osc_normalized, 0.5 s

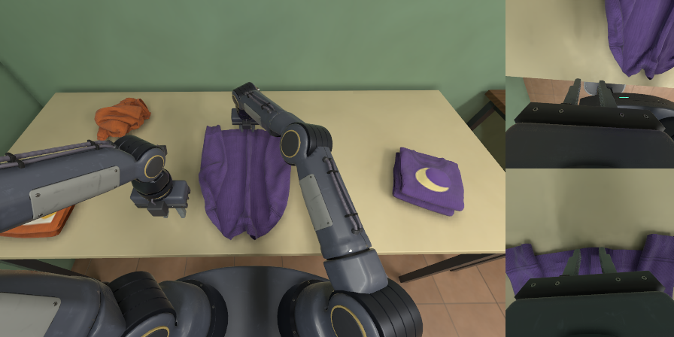R 721 22 20, 31 0 -95, 0 -100 0, 34. L 288 202 148, 0 0 -100, 0 -100 0, 34. Base. Head 0 54. Camera 46 1 680, 58 0 -81, 0 -100 0

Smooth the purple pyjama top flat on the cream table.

[-0.010, -0.007, 0.043, 0.006, 0.007, 0.000, 0.38, 0.012, -0.007, -0.008, -0.001, -0.003, 0.000, 0.39, 0.000, 0.000, 0.000, 0.000, 0.000]
